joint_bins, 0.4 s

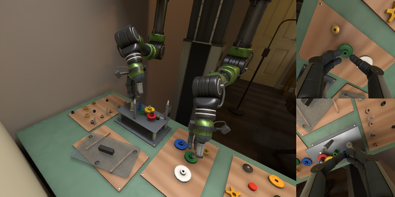R joints -14 2 112 31 -91 129, 471 -72 150, -1 -4 -100, -31 -95 4, 4, tips 0 -11 145, 12 9 146, -12 10 146. L joints -4 -6 103 -23 -65 -143, 485 230 48, -1 0 -100, 87 49 -1, 18, tips 0 18 145, 12 -16 146, -12 -16 146. Torso joints 728. Base. Camera 853 271 459, -69 -49 -53, -61 79 6

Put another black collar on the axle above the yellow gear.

104 132 116 133 128 115 0 128 128 128 128 128 128 128 128 128 128 128 128 128 128 128 36 128 128 128 128 128 128 128 128 128 128 128 128 128
